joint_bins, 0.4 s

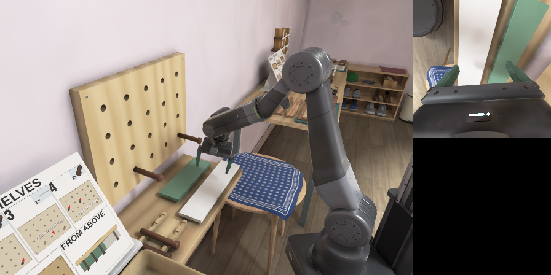R joints 42 33 90 -2 46 66, 394 -395 104, 13 -15 -98, 95 -27 16, 110. Torso joints 392. Base. Camera 544 546 743, -12 -87 -47, -99 12 2

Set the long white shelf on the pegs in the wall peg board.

127 134 139 141 117 173 254 128 128 128 128
